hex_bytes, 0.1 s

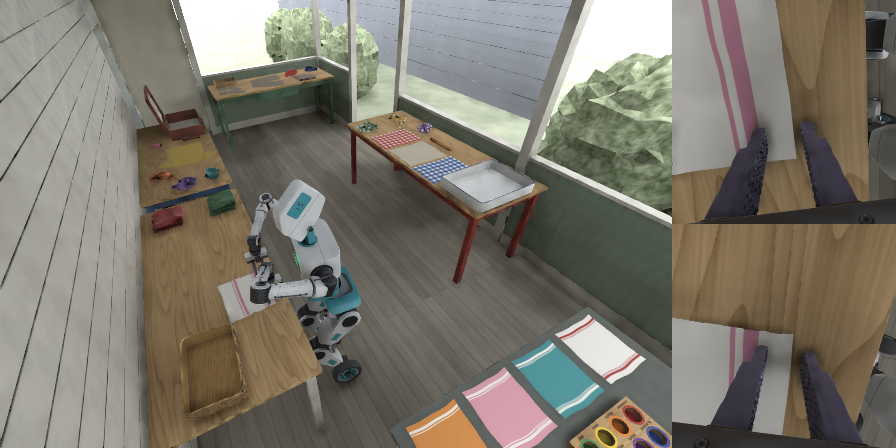R -545 1493 1365, -4 100 -2, 88 5 47, 34. L -431 1493 1151, -4 100 -2, 88 4 47, 34. Base. Camera 1506, -3 64 77, 100 5 0

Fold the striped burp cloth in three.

7FC7F4808800800800C857FB7F47FD7FA7F97E4C82800800800
